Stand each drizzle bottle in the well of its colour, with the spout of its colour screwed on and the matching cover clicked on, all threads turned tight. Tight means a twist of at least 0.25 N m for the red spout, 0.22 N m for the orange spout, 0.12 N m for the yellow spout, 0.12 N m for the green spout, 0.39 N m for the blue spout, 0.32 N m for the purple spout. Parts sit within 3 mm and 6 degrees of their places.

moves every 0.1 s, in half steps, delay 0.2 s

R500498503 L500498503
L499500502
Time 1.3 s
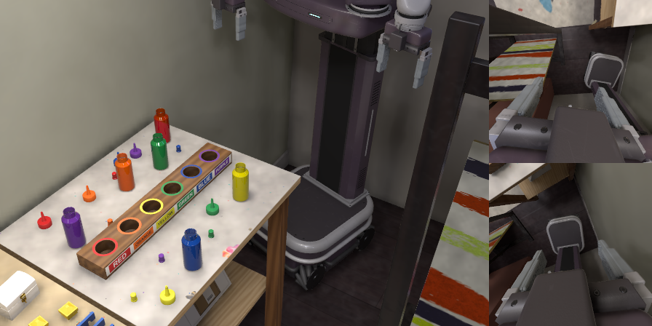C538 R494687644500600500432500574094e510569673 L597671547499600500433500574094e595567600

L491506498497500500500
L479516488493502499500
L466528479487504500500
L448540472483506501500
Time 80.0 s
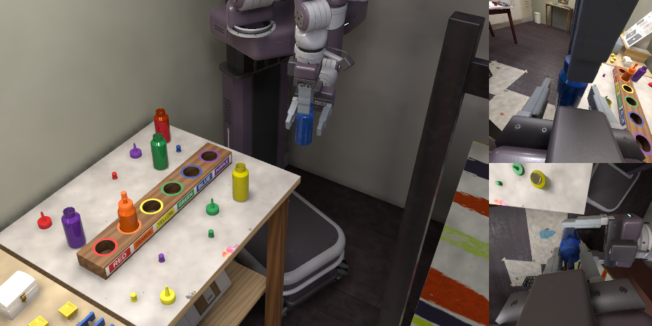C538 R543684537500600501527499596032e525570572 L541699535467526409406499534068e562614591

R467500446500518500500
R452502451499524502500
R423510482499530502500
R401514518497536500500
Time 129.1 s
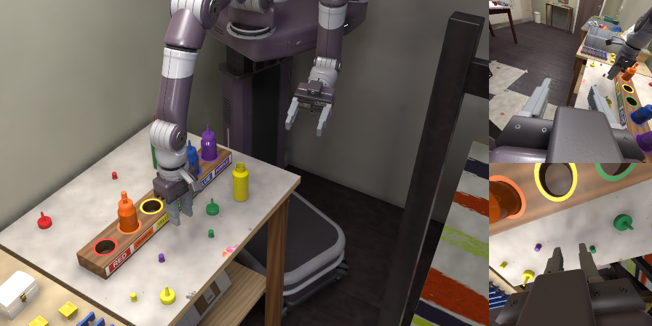C538 R466735487506600495570500571031e479624531 L541699535467526409406500534068e562614591

R464522446497516500500
R481510473
R492502491496502502500
hold
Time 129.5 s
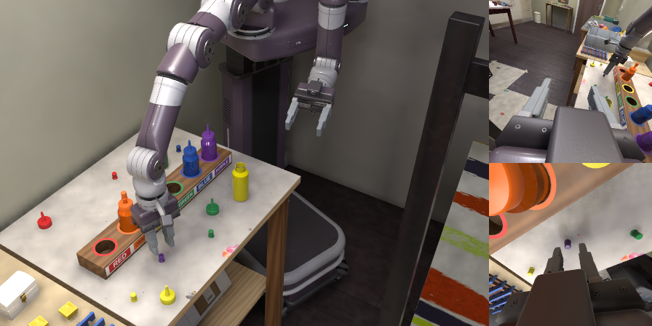C538 R459740474506600493579499561031e477642530 L541699534467526409406500534068e562614591

hold
hold
R502512501
R502524501
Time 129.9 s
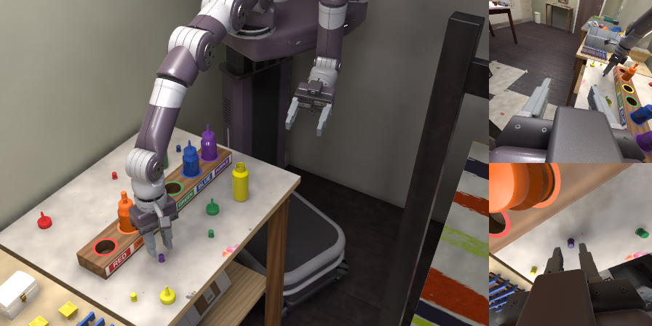C538 R458741474506599492579500561031e477642530 L541699535467526409406500534068e562614591

R503528503
R503526503498500499500
R503518503
R500508503500500500469
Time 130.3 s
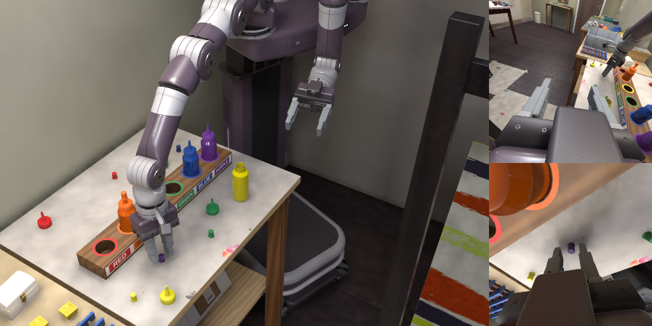C538 R459747474506599492579500561031e478650531 L541699535467526409406500534068e562614591

R500500503
hold
hold
hold
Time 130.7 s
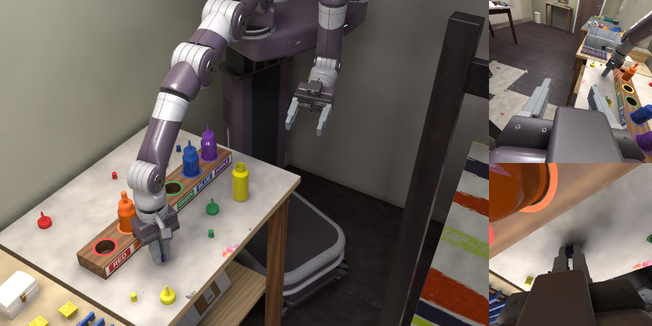C538 R459748473506599492579500561012e478652532 L541699535467526409406500534068e562614591

R502486504
R504474508500498500500
R516458524500490500500
R531446547502476501500
R547442574502450504500
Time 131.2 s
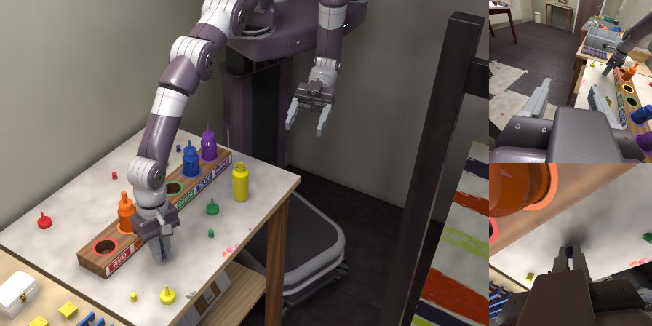C538 R460744475506599492577501564012e478643530 L541699535467526409406500534068e562614591

R559450592503428503500
R562454600505418504500
R561456601506414502500
R554456603506414502500
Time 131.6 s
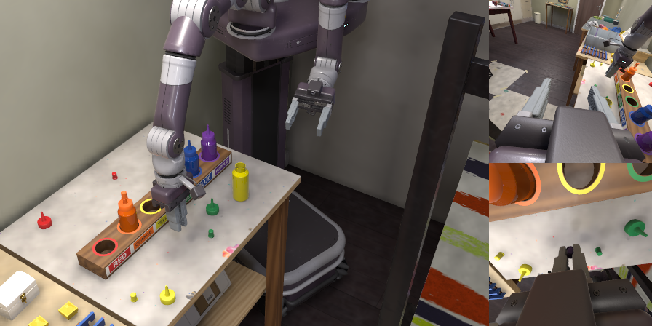C538 R470734491506600494546503589012e480623531 L541699535467526409406500534068e562614591

R546456607504418501500
R536456609506422500500
R528456613506422500500
R517456616505426497500
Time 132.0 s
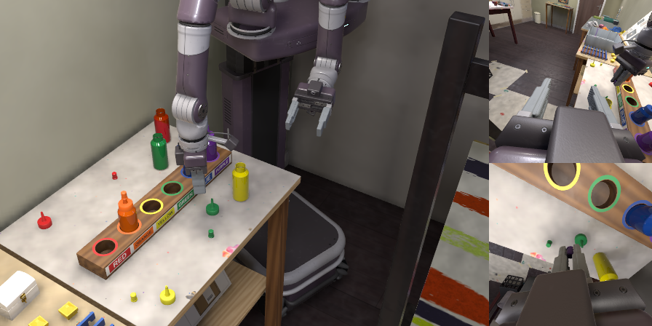C538 R480725513505600499485501599012e485605537 L541699535467526409406500534068e562614591

R508458617505434497500
R502458618505438497500
R498458617507444495500
R496466610505460494500e474464546 Le500500503
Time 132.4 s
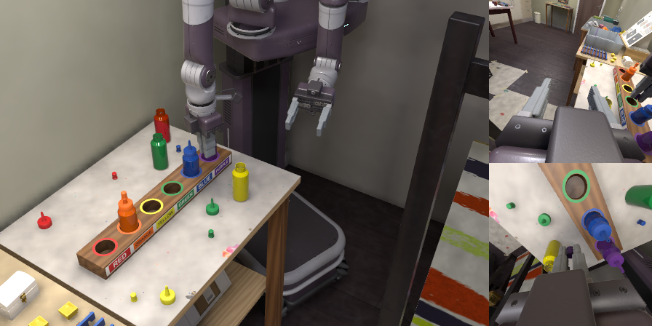C538 R483715538505600504436500577012e486592548 L541699535467526409406500534068e562614591

R497476597504476495500 L500498503
R500494565
R503508534
R505508512
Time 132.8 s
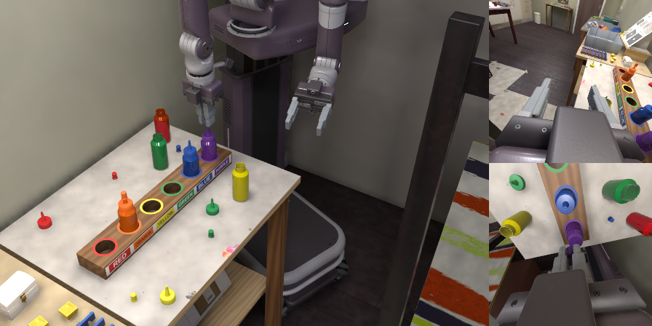C538 R481709561506599508418500558012e480583560 L541699535467526409406500534068e562614592

R503502503
hold
hold
hold
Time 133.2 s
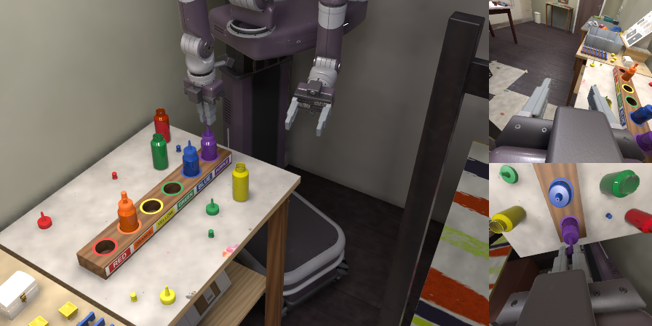C538 R481711562506599509418500558012e479584560 L541699535467526409406500534068e562614592

hold
R500504503
R500510506
R499514504e497516497
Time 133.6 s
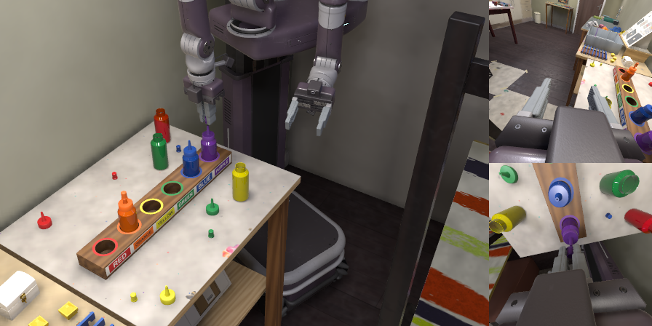C538 R481711562506599509418500558012e479584560 L541699535467526409406500534068e562614592

R500514503
Re505510504
hold
hold
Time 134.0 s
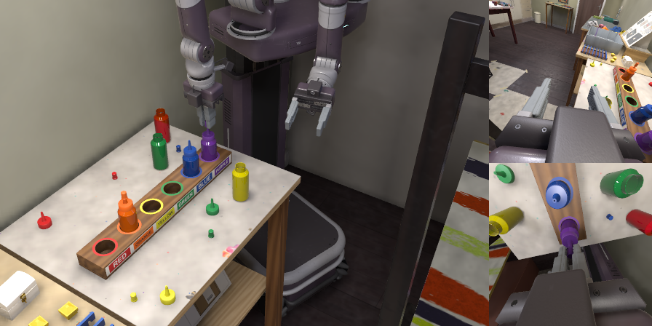C538 R481714563506599509419500558012e478587559 L541699535467526409406500534068e562614592

R500500503
hold
R502500501
R502506501
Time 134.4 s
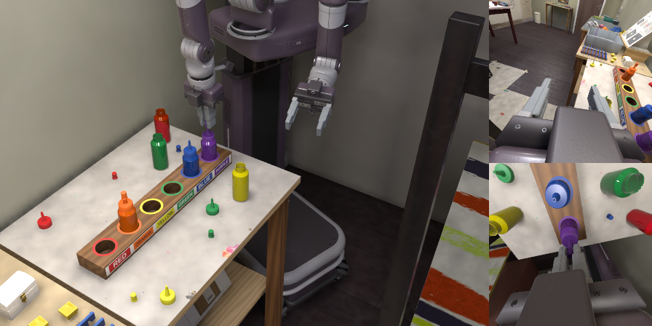C538 R481714563506599509418500558012e478588559 L541699535467526409406500534068e562614592

R502514501
R502514501
R500510503
R500510503
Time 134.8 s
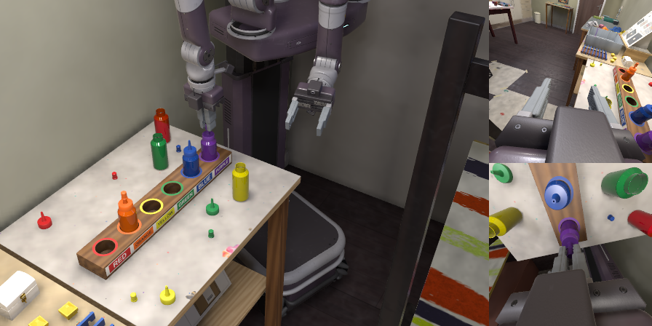C538 R481716563506599509418500558012e477589558 L541699535467526409406500534068e562614592

R500514503
R502516501
R502518501
R502518501
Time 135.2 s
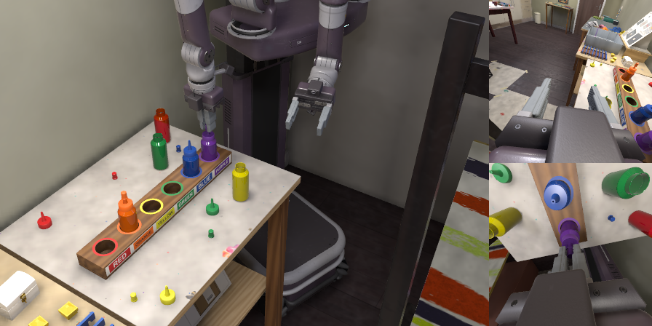C538 R481717563506599508418500558012e477590558 L541699535467526409406499534068e562614592

Re516518521
hold
hold
R500514503
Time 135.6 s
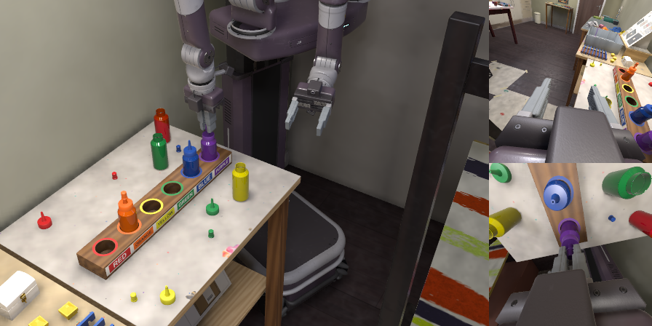C538 R481717563506599509418500558012e477591558 L541699535467526409406500534068e562614592

hold
R500502503
R502494501500500500516
R503492503
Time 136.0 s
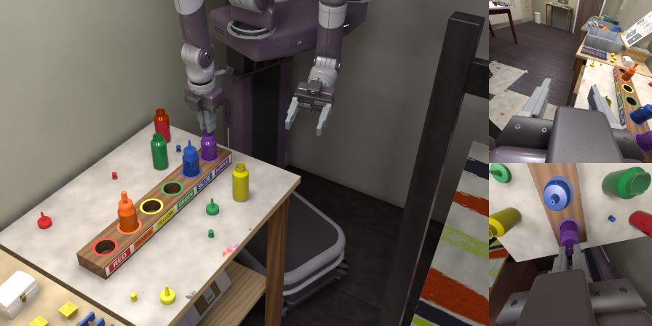C538 R481717563506599509418500558012e477591558 L541699535467526409406500534068e562614592

R503492503
hold
hold
R500490503
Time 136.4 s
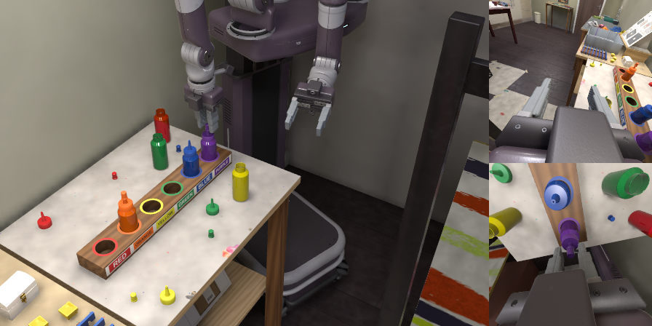C538 R481716563506599509418500558028e478590559 L541699535467526409406500534068e562614592

R502480501
R507466498497496503500
R516458490495490503500
R539468478492474506500
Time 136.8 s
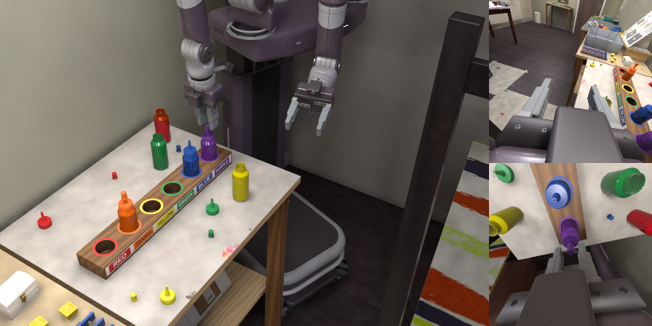C538 R481713563506599508418500557028e479588560 L541699535467526409406500534068e562614592

R556484469488464508500
R543494474490470505500
R524498484494482500500
R508498494497492500500
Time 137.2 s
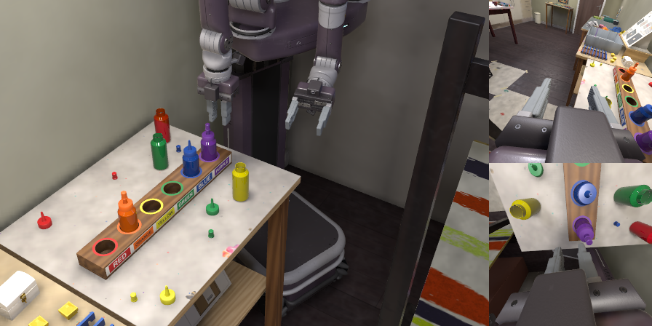C538 R491708557500600502408499540028e490581560 L541699535467526409406500534068e562614592

R502498501
hold
hold
hold
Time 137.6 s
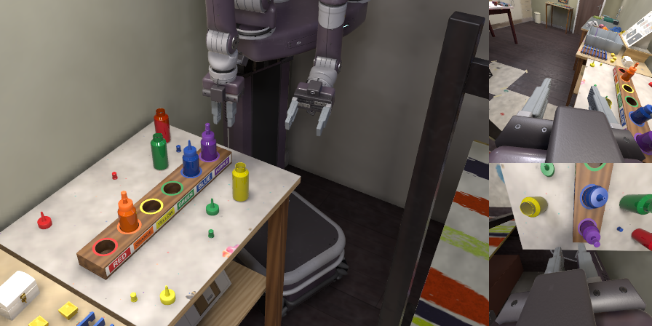C538 R492708556500600500406500535028e494581559 L541699535467526409406500534068e562614592

B501498505
B502495510
B502495509
hold
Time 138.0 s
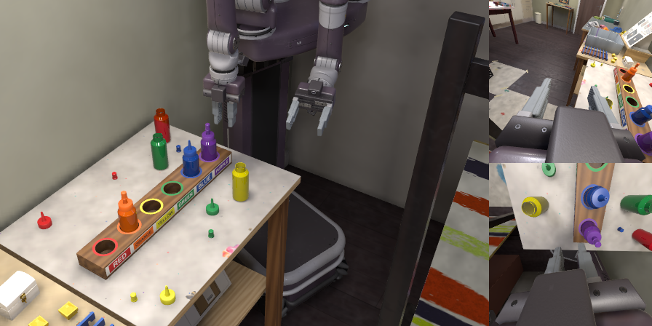C538 R493708555500600500406500534028e494581559 L542698534468526409406500533068e562614592

hold
hold
hold
R499506502e498510499 L499506502e497508500
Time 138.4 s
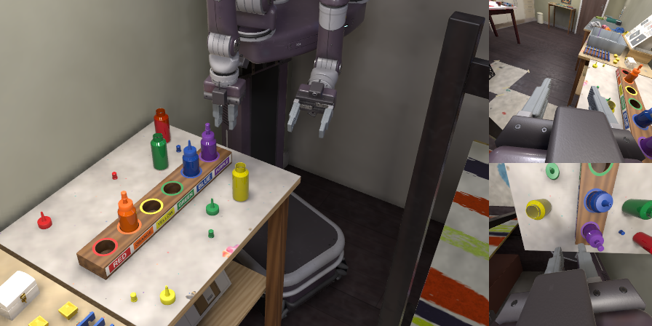C538 R494708553500600500406500533028e495581557 L543699533469526409405500532068e563614591

R498522499e498522499 L498520499e497522500
R500534500e500536500 L500534500e500536500
R502544501e498546496 L502546501e498546499
R502550504e496552492 L502550504e500552497
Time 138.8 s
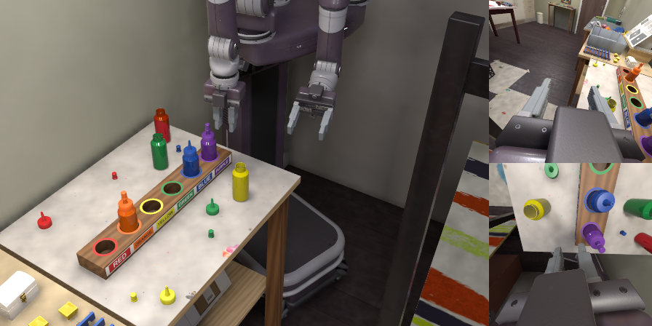C538 R493711553500600500406500533028e495583557 L542702533469526409405500532068e562617591

R502546504e498548496 L502546504e498548499
R500542503e500544500 L500542503e500544500
R502542501e500544500 L500542503e500544500
R502542501e500544500 L502540501e500542500
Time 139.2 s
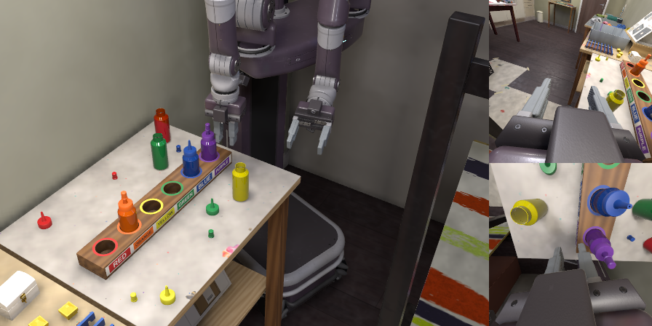C538 R494722553500600500406499533028e494594556 L543713533469526409405500532068e562627591

R500540503e499542502 L502538501e500540500
R500540503e497544500 L500542503e499544502
R500536503e500538503 L500536503e499538502
R502524501e504528511 L502524501e500526503
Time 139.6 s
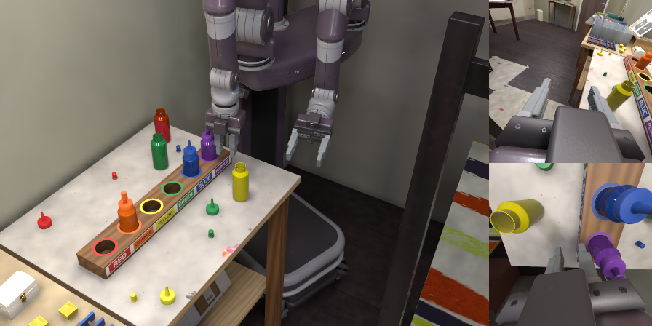C538 R493732553500600500406500533028e494604556 L543723533469526409405500532068e562637591

R502510501 L502510501
hold
hold
hold
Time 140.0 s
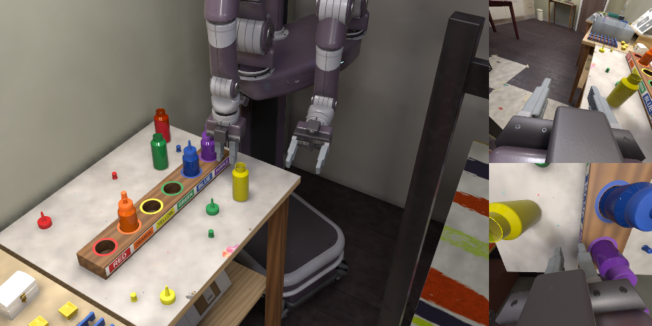C538 R494736553500600500406500533028e495610557 L543727533469526409405500532068e563643591

hold
R500488503500500500503
R500474503500498500500
R499464502500492500500
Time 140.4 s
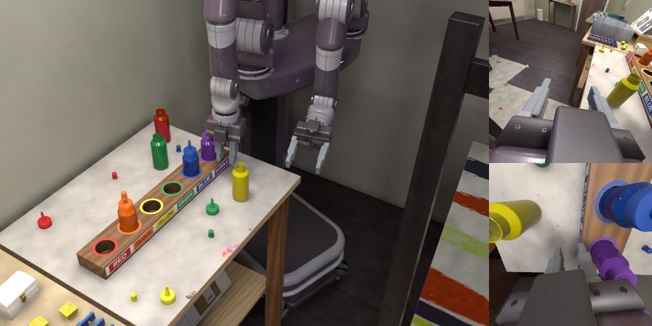C538 R494736553500600500406500533028e495610557 L543727533469526409405500532068e562643591

R499458502500488500500
R502454501500486500500
R499456502500486500500
R493438502502476501500
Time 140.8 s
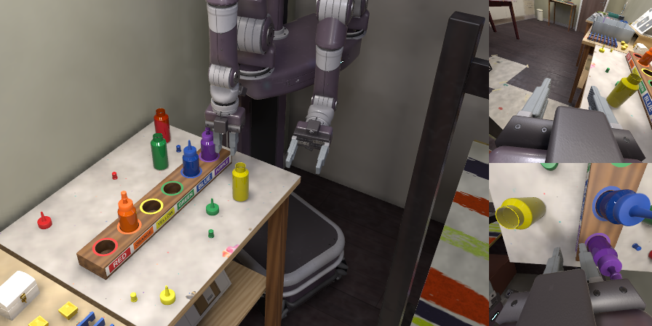C538 R493728553500600500404500527031e496603563 L543727533469526409405500532068e563643591

R490410502502462501500
R479398503500458500500
R464398506500462500500e530468604
R443438509502472501500e509490555
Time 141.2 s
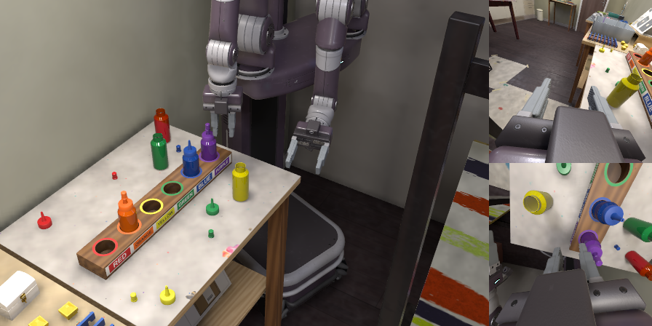C538 R492712553500600500400500505031e501593578 L543727533469526409405500532068e562643591

R423502511503482500500e469508484
R416550515503484500500e438522447 L497498497
R422572523502482501500 L495500496498498499500
R434578541500480503500 L496498499
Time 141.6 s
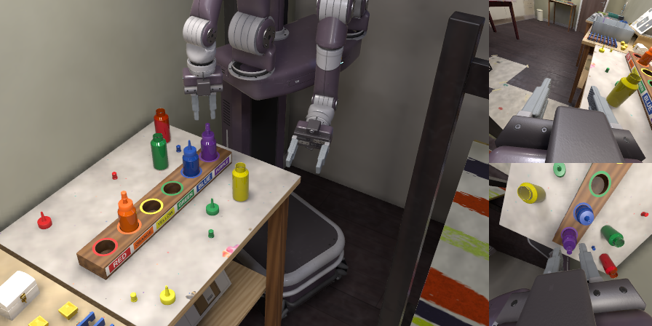C538 R478704555501600500401501485031e502589589 L543727534469526409405500532068e563643591

R448578558499482502500
R459578570499482502500
R468574575500484503500
R476572574500488503500
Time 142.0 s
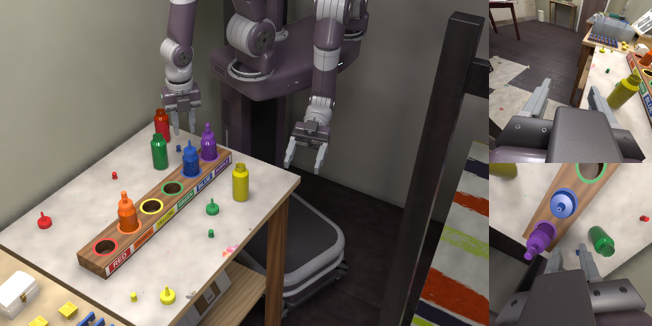C538 R463724566501600499405501469031e479600580 L542727533470526408405500531068e561643592

R481574568
R487558546
R493534523499502502500
R498516509
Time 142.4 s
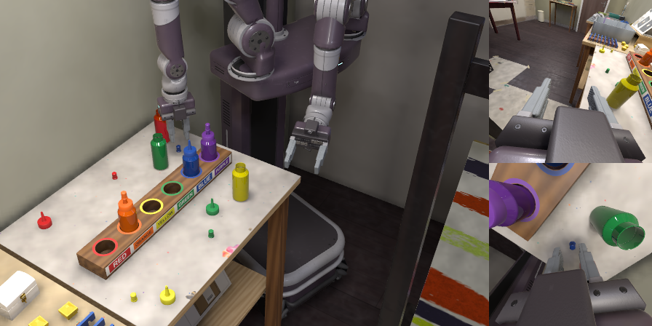C538 R458738579501600500407501464031e465610582 L542727533470526408405500531068e561643592

R503506503
L503500500
hold
hold
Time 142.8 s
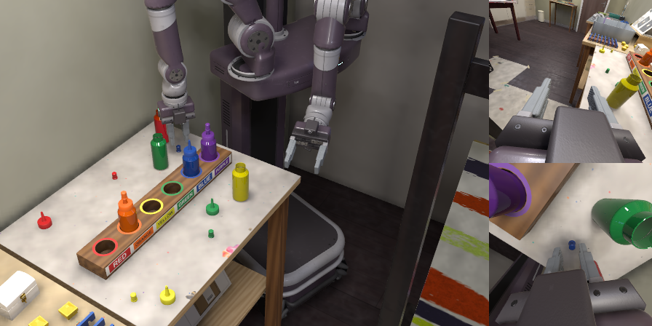C538 R458741581500600500406500465031e461615583 L542727533470526408405500531068e561643592

hold
hold
R500498500
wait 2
R502502501
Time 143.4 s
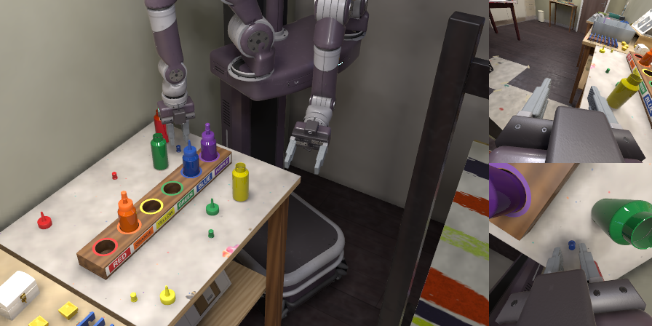C538 R457741581500600500406500465031e461615583 L542727533470526408405500531068e562643592

R502512501
R499522502
R499528502
R500528503
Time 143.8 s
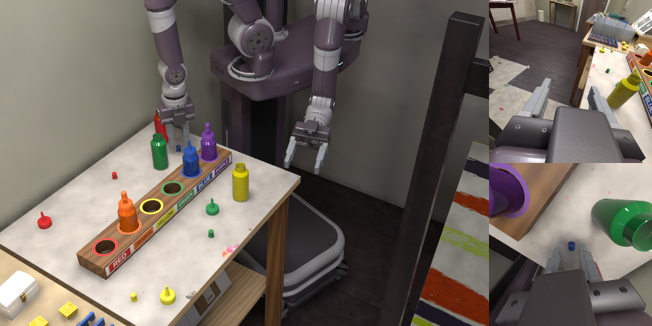C538 R457743581500600500406500465031e460616583 L542727533470526408405500531068e562643592

R500518503
R502506501500500500469
hold
hold
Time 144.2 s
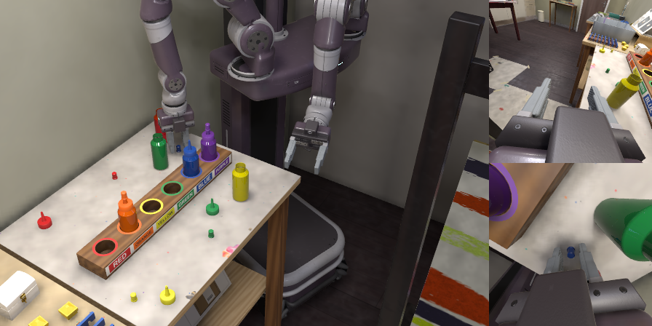C538 R457749581500600500406500465031e456622582 L542727533470526408405500531068e562643592

hold
hold
R502490501
R502478501
R503452497500498500500
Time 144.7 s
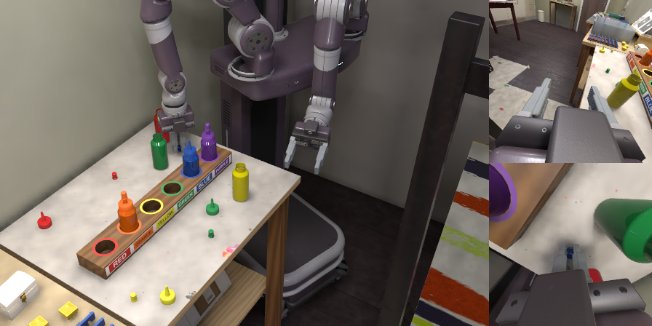C538 R457748581500600500406500465012e456621582 L542727533470526408405500531068e562643592

R505428488500494500500
R512416471500486500500
R519414453501476498500
R524420434501466498500 L502502501
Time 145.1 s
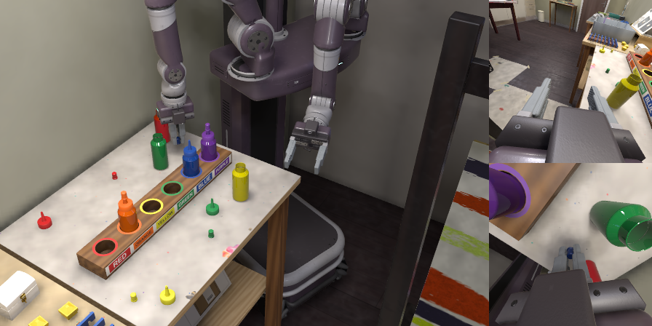C538 R457739580500600500407500463012e463612583 L542727533470526408405500531068e562643592

R528432421501460498500 L500506500
R531438414498458499500
R531442411498458499500 L502502501
R530450415498462499500
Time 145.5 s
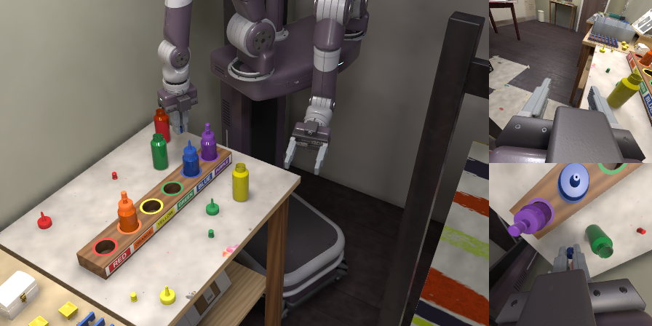C538 R462721566499600501418500442012e481599580 L542728533470526408405500531068e561644591

R526460423498468499500
R520482449500480497500
R511502475500490497500
R505506491
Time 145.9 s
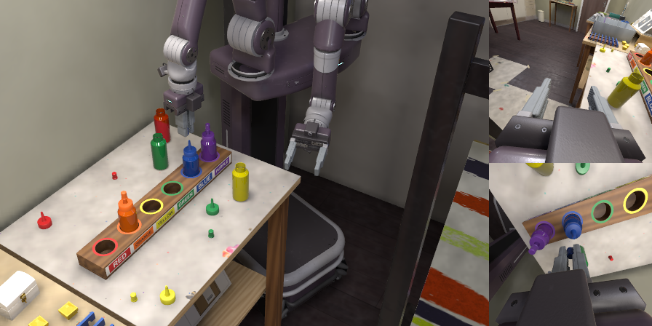C538 R469710547499600501439500421012e492595576 L542729533470526408405500531068e561644591

hold
R502498501
hold
L502498501
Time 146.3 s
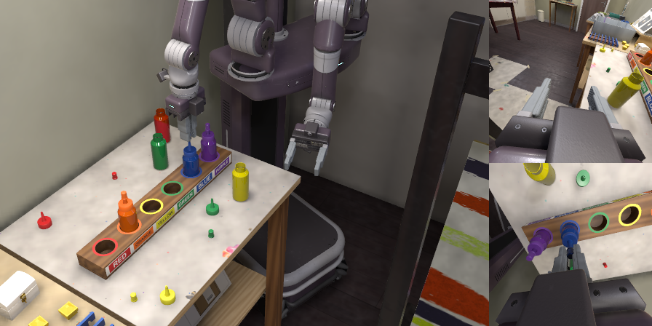C538 R470711544500600501441501419012e492595575 L542729533470526408405500531068e561644591

R502502501497500500500
R502506504
R503510505
R503512503
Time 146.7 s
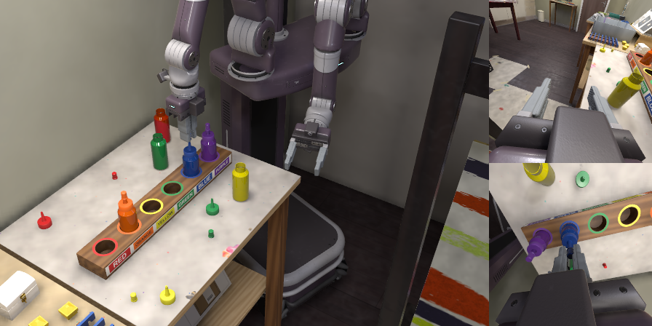C538 R470712544500600500441500419012e491595575 L542728533470526408405500531068e562644591

R502508501
hold
hold
hold
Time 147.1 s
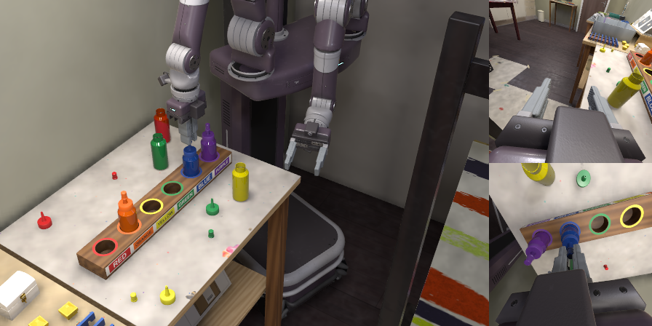C538 R470714544500600500441500419012e490597574 L542729533470526408405500531068e562644591

hold
R503508503
R503516503
R500514503
R500510503
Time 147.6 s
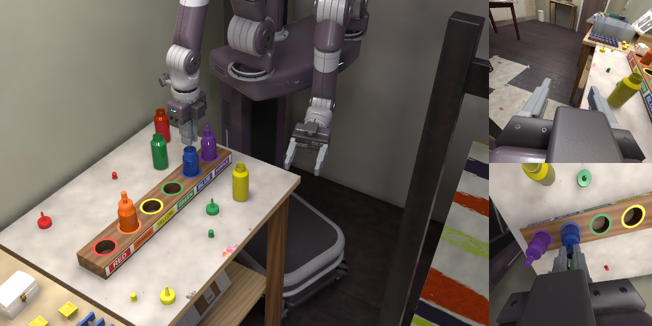C538 R471715545500600500441500419012e490597573 L542728533470526408405500531068e562644591

R502512501
R500516503
R500520503
R502522501
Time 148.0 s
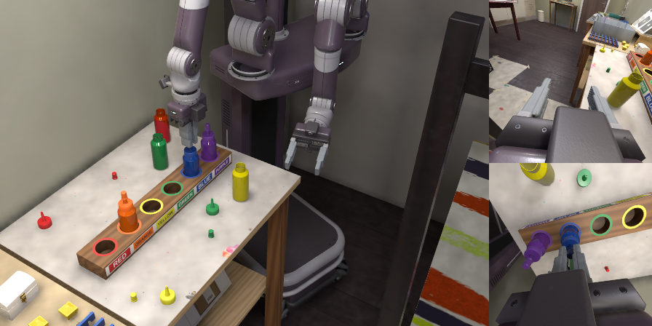C538 R470717545500600499441499419012e489598572 L542728533470526408405500531068e561644591

hold
hold
hold
R502506501
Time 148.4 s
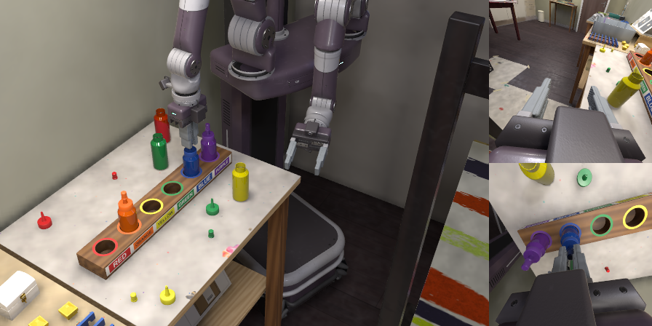C538 R470717545500600499441499419012e489598571 L542728533470526408405500531068e561645591

R502496501500500500516
R500494503
hold
hold
R502496501
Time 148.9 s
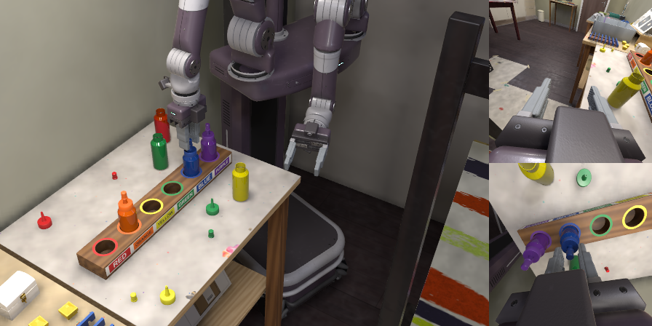C538 R470717545500600499441499419028e489598572 L542729533470526408405500531068e562644591

R502490501
R501480498500498500522
R506466492500494500500
R514460478500488500500
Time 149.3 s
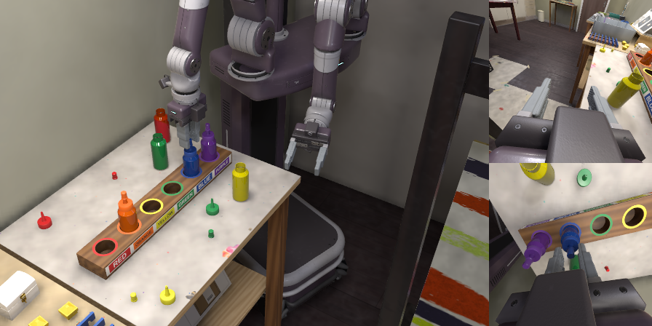C538 R470716545500600499441499419028e490597573 L542728533470526408405500531068e562644591

R529478451500472500500
R541504424500456500500
R546526415500452500500
R546542418500454500500
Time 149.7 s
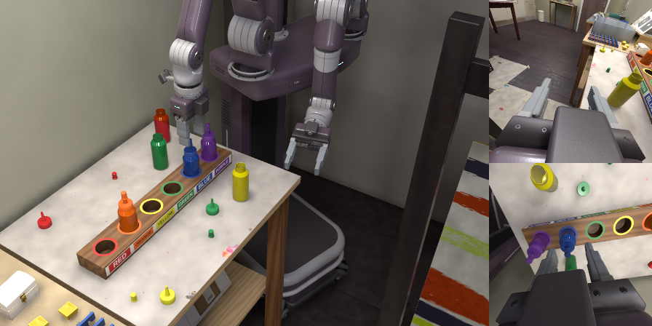C538 R474710539500600499451499413050e494595573 L542728533470526408405500531068e562644591

R537562435498460499500
R527578452498466499500
R519582472498474499500
R512580486498482499500
